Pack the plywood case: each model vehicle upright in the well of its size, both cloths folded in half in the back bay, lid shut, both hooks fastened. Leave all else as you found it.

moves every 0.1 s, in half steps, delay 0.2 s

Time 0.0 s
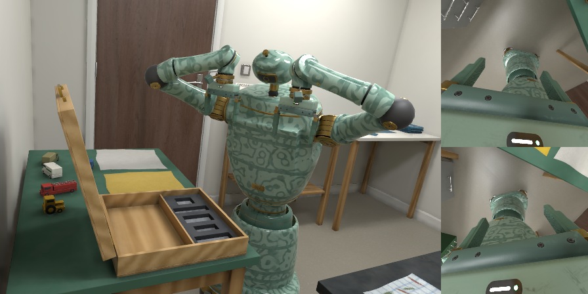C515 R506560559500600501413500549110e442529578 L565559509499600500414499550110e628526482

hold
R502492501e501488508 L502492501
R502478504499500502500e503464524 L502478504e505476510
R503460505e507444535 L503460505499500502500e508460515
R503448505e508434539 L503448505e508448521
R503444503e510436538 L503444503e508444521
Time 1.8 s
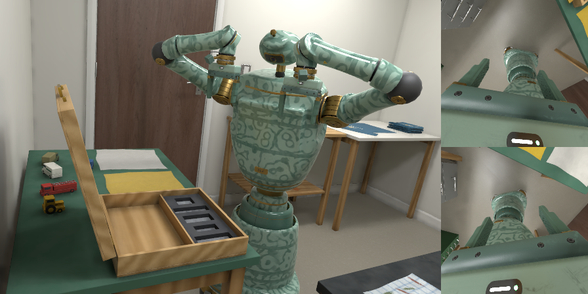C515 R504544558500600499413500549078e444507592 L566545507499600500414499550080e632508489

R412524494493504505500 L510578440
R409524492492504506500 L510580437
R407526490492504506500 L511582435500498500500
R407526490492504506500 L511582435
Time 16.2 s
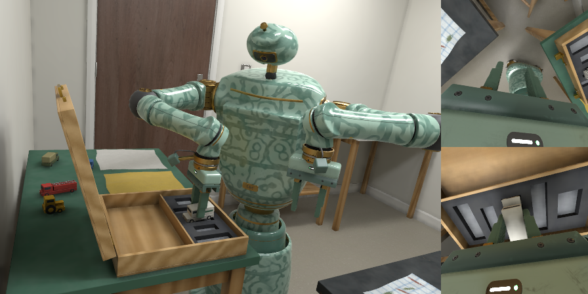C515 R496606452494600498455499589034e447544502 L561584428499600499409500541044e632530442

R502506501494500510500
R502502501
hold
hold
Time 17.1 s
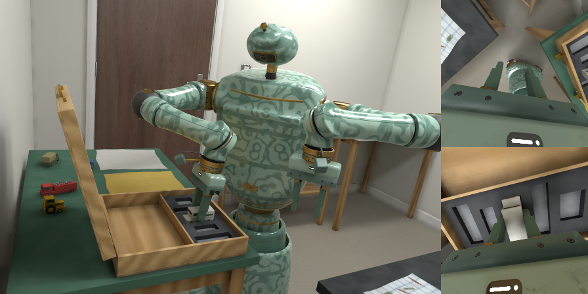C515 R497608452484598493455499589043e449544501 L561584428499600499409500541044e632530442

R499484502500504500500
R500456503500510500500
R492434509500530500500
R473434522500560500500
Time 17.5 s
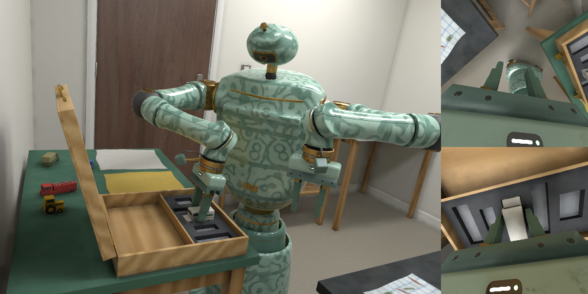C515 R497607452484598493456499590043e449543501 L561584428499600499409500541044e632530442

R449450537500582500500
R423474552501590498500e442504545
R410490560501590498500e430518558
R405494563500590500500e429518568
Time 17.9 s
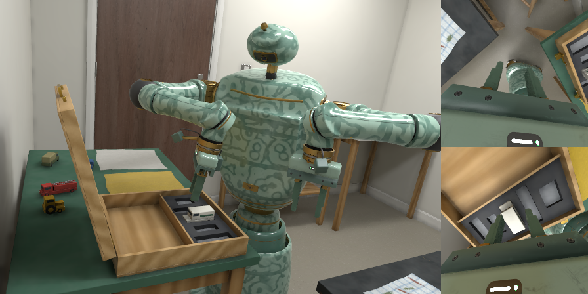C515 R491595457482598499494500600043e445536503 L561584428499600499409499541044e632530442

R408494563500590500500e434516572
R408494563500590500500e439516579
R408496563501590498500e443518583
R409496561501590498500e449516588
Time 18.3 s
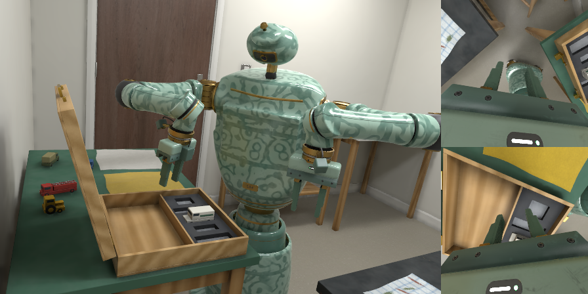C515 R472593469486599510556500583043e431540517 L561584428499600499409499541044e632530442

R409496561503588500500e456516589
R409492561502588501500
R408494560500590500500
R409496558500590500500
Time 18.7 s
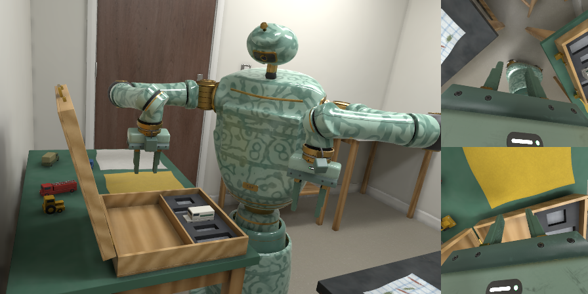C515 R453592482496599516595499531043e420544536 L561584428499600499409499541044e632530442

R409496558501590498500
R411498555501588498500
R410500557502588501500
R410502557502588501500
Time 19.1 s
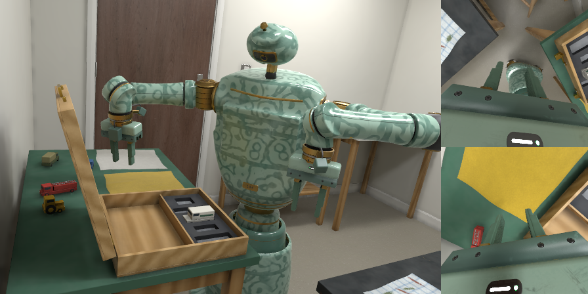C515 R433591495507599515594499465043e415546556 L561584428499600499409499541044e632530442

R409502556500590500500
R410504554501588498500
R408506553501588498500
R407508554500590500500
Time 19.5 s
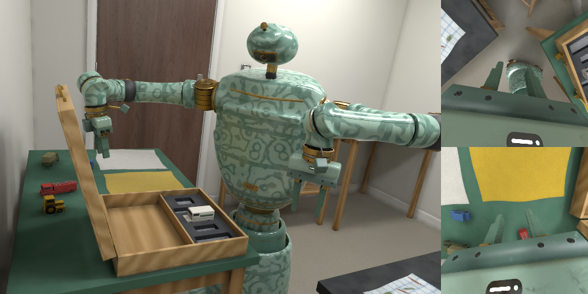C515 R414591507515598508552499415043e414546574 L561584428499600499409499541044e632530442

R407506554500590500500
R407506554500588500500
R406506553500588500500
R406506553501588498500
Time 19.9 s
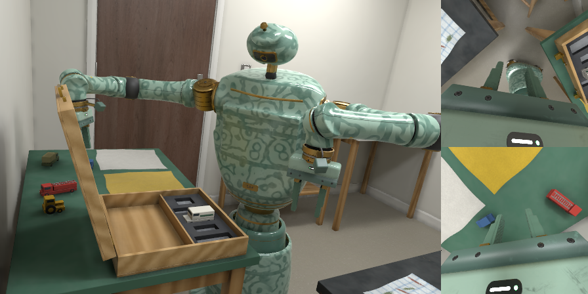C515 R395593519518598498489499401043e416543585 L561584428499600499409500541044e632530442

R404506554501590498500
R403508556500590500500
R407510554500588500500
R413514551500586500500
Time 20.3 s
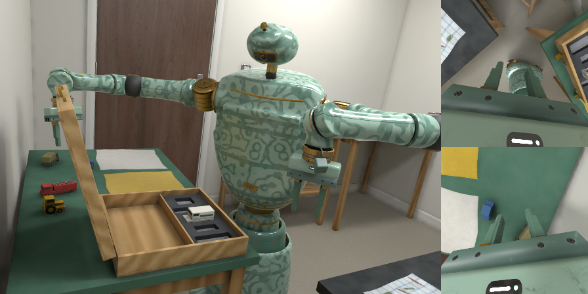C515 R374594530513598488431500428043e417542589 L561584428499600499409500541044e632530442

R433524537501566498500
R460538521502534501500
R483534507502510501500
R496518502
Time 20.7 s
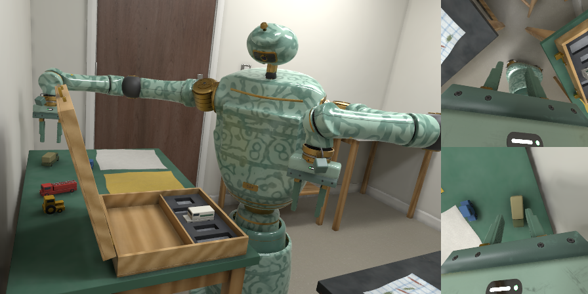C515 R357597541504598482402501479043e417543587 L561584428499600499409500541044e632530442

hold
hold
hold
hold
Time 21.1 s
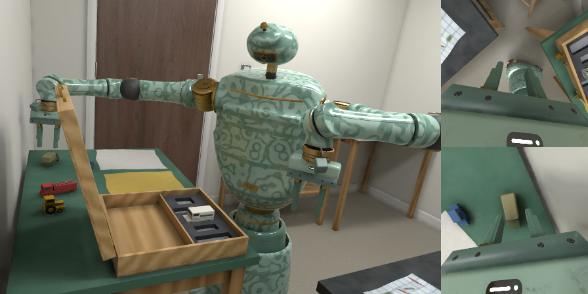C515 R354602542503598482401500484043e416545586 L561584428499600499409500541044e632530442

hold
R503498500
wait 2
R500498500
hold
R502502501
R507522504500506500500
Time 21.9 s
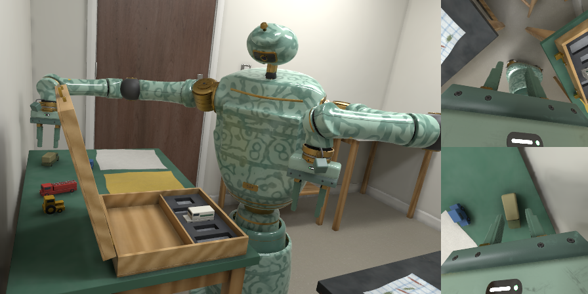C515 R354602542503598483401500484043e416545586 L561584428499600499409500541044e632530442

R510542506500510500500
R507552504500508500500
R503548503
R502530501
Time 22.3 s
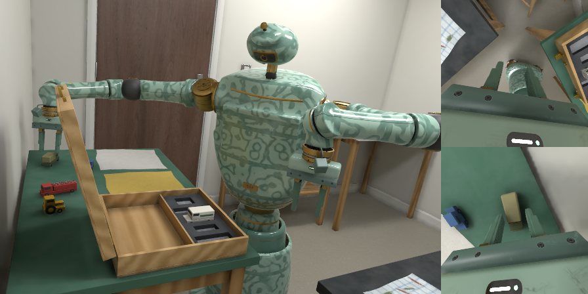C515 R356608543502598483401500488043e417545588 L561584428499600499409500541044e632530442

hold
hold
hold
R500498500500500500497
R500498500500500500496
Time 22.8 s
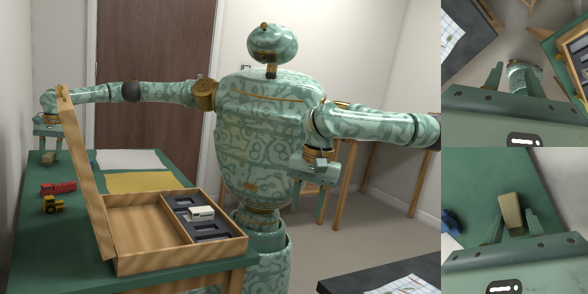C515 R356613543502598483401500489043e417547587 L561584428499600499409500541044e632530442

R500498500500500500497
hold
R500500500500500500497
hold
